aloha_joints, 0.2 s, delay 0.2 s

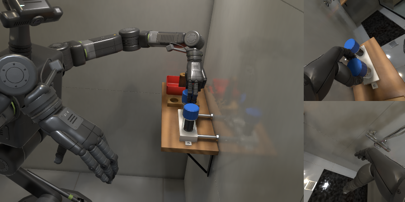R joints 128 77 -75 118 -87 98 -138, 401 -340 275, 0 0 -100, 100 0 0, 96, tips 15 -12 123, 21 106 124, 4 106 125, -13 107 122, -28 104 102. L joints 106 49 -86 67 121 -79 -57, 586 277 129, 0 0 -100, -26 97 0, 55, tips 17 -12 125, 24 -82 126, 6 -82 125, -10 -43 56, -22 -42 51. Torso joints 191. Base. Camera 592 -730 688, -14 85 -52, 98 19 6
[1.842, 0.852, -1.503, 1.168, 2.116, -1.383, -0.997, 0.57, 0.017, -0.012, 0.125, 0.024, -0.082, 0.126, 0.006, -0.082, 0.125, -0.010, -0.043, 0.056, -0.022, -0.042, 0.051, 2.241, 1.342, -1.302, 2.068, -1.526, 1.712, -2.416, 1.00, 0.015, -0.012, 0.123, 0.021, 0.106, 0.124, 0.004, 0.106, 0.125, -0.013, 0.107, 0.122, -0.028, 0.104, 0.102, 0.191, 0.000, 0.000, 0.000]

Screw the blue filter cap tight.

[1.885, 0.964, -1.558, 1.411, 1.922, -1.152, -0.476, 0.73, 0.016, -0.004, 0.125, 0.024, -0.089, 0.125, 0.006, -0.089, 0.125, -0.010, -0.040, 0.059, -0.022, -0.041, 0.053, 2.242, 1.343, -1.301, 2.069, -1.525, 1.713, -2.415, 1.00, 0.015, -0.012, 0.123, 0.021, 0.106, 0.124, 0.004, 0.106, 0.125, -0.013, 0.107, 0.122, -0.028, 0.104, 0.102, 0.191, 0.000, 0.000, 0.000]
